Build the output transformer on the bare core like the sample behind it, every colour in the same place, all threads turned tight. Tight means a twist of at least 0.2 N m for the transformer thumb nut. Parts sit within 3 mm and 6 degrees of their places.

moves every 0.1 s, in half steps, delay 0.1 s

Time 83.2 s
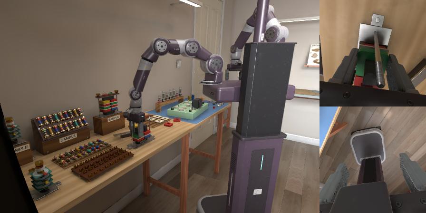C515 R632548612500600500599500516094e654439571 L466607507500600500420500560051e500488515

hold
hold
L501498502500500500513
hold
hold
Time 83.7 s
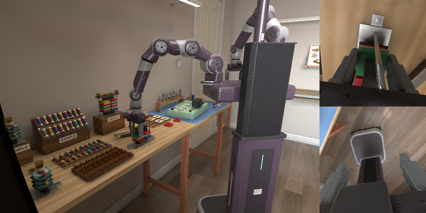C515 R632548612500600500599500516094e653439571 L466608507500600500420500560062e500489515

hold
L504490498
L504474498
L503450501
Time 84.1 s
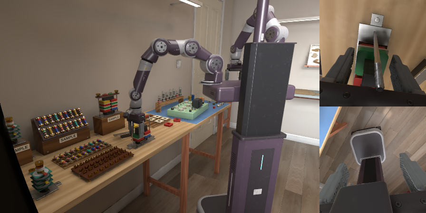C515 R632548612500600500599500516094e654439571 L466607507500600500420500560064e500488515

L503426501
L504410503
L504404509
L512418530
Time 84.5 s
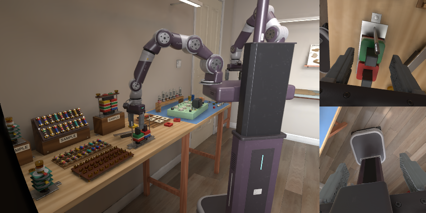C515 R632548612500600500599500516094e654439571 L466593507499600500420499560064e504476516

L521444556
L527470581
L532490596
L536500603
